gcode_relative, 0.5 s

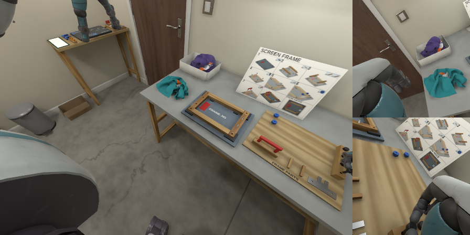R 654 -533 65, 0 0 -100, 89 46 0, 3, tips 24 40 133, 27 72 136, 9 54 80. L 541 517 445, 0 0 -100, -100 0 0, 119, tips 21 13 152, 30 -130 154, 6 -130 154. Base. Camera 198 35 600, 55 29 -78, 46 -89 0

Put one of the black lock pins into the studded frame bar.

T1 G91 G1 X20.4 Y46.2 Z19.0 A0.0 B0.0 C0.0 S0.0
T1 M100 (middle) 0.0 1.0 -1.3
